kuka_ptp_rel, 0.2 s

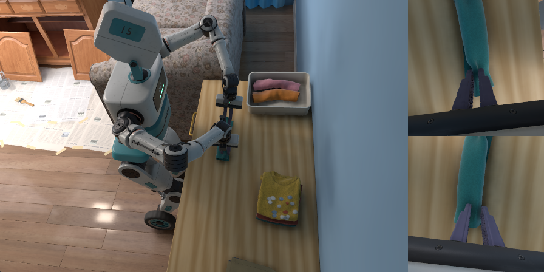R joints 107 34 -123 105 -72 54 -30, 431 -107 39, -4 23 -97, 100 0 -4, 21. L joints 105 28 -121 101 -67 55 -29, 421 66 35, -11 -23 -97, -99 0 11, 12. Torso joints 305. Base. Camera 630 -1085 1493, -17 58 -79, 98 14 -11

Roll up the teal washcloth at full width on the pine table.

R: PTP_REL {A1 3.11, A2 1.34, A3 -0.61, A4 4.39, A5 -3.98, A6 -1.54, A7 4.12}
L: PTP_REL {A1 -0.04, A2 -0.03, A3 0.01, A4 -0.09, A5 0.04, A6 0.03, A7 -0.06}
L: GRIP(8.0)
